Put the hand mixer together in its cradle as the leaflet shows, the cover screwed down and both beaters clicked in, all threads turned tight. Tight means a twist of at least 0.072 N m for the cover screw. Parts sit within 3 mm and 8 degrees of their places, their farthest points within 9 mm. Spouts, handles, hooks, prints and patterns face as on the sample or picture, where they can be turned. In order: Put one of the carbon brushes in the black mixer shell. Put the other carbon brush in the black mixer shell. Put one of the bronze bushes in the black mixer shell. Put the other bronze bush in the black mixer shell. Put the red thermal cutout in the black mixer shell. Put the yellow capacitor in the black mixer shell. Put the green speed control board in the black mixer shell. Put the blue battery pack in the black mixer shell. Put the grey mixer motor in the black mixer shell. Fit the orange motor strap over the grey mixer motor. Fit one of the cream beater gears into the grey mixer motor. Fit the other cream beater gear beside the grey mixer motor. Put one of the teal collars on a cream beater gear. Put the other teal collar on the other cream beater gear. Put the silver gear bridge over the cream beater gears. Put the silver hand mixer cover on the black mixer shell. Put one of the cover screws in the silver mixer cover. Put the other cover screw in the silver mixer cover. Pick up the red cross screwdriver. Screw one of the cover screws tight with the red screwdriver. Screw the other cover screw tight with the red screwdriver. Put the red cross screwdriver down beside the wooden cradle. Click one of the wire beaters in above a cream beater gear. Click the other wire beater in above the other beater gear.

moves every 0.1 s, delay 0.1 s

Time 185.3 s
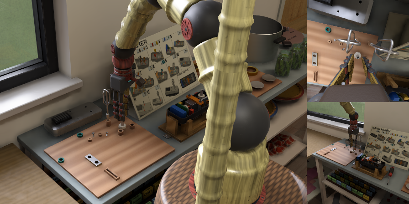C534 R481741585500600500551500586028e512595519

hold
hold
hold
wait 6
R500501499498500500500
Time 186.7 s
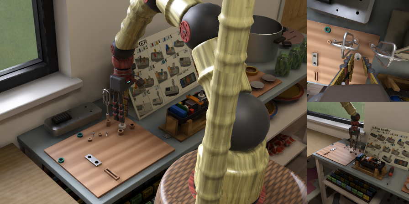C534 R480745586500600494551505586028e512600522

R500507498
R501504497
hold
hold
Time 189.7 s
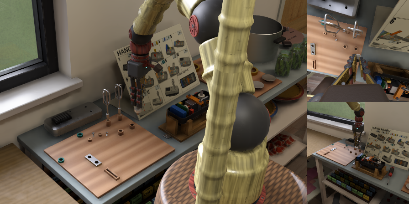C534 R501728592499600495551504586008e527587521

R547478513
R548480513501500499500
R549482513
R550484514501500499500
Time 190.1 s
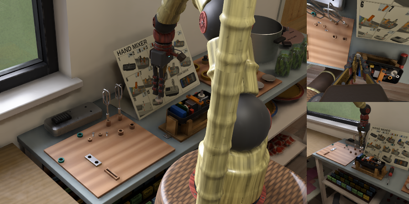C534 R521720599499600497551503586008e538583522

R550486514
R550488514501500500500
R550489515502500500500
R550491514502500499500
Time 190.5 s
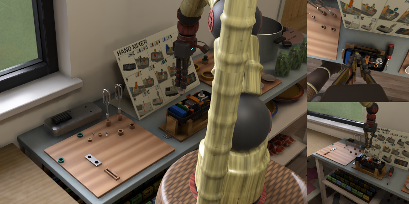C534 R543715607499600498551502586008e550583523

R549494513
R541499511501500499500
R532505509
R521511505
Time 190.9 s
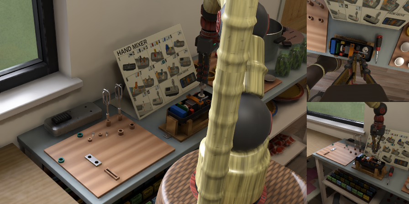C534 R562714613499600499551501586008e559587526

R513514502
R506516500501500500500
R503516500
R502516499
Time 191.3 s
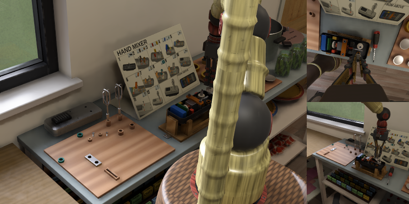C534 R567721615499600499551501586008e561592529

R501513498
R500507498
hold
hold
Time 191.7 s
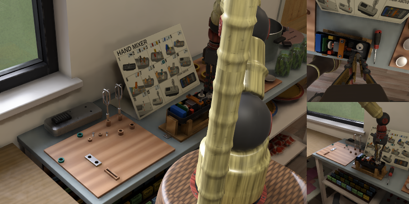C534 R567727615499600500551501586008e561595530

hold
hold
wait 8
R500499498
R500501498
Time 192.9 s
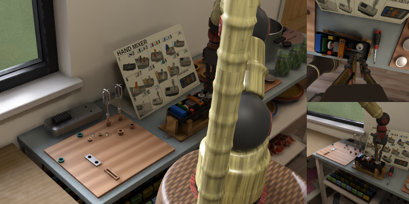C534 R567727615500600500551500586008e561595530

R500503498
R500504498
R500504499
R500503499
